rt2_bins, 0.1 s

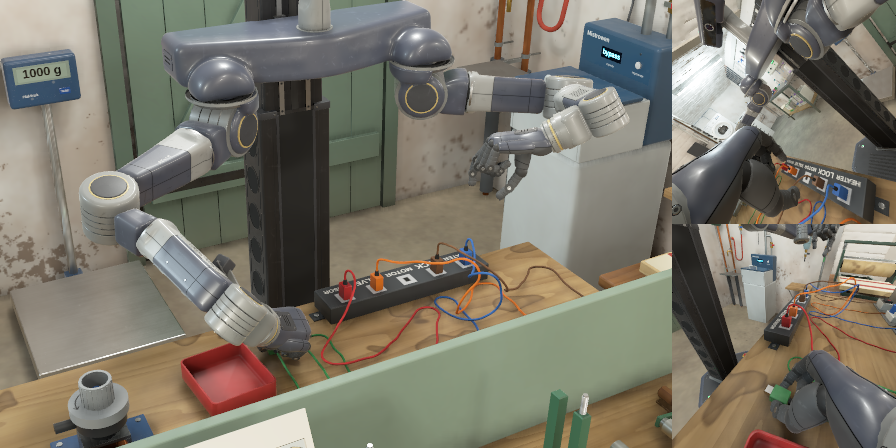R 391 -258 18, -52 -3 -85, -4 100 -1, 7, tips 17 32 124, 15 64 125, 7 43 65, -9 40 58, -21 41 53. L 360 183 200, -9 -41 -91, 65 67 -36, 24, tips 15 -20 124, 15 -74 125, 6 -44 74, -10 -40 66, -21 -39 59. Base. Camera 1516 -717 900, -78 40 -48, 46 89 0

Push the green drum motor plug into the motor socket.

0 128 128 138 134 123 133 255 128 128 128 129 127 128 128 129 127 127 128 128 128 128 128 128 128 128 128 128 128 190 128 128 128 128 128 128 128 128 128 128 128 128 128 128 128 128 128 128
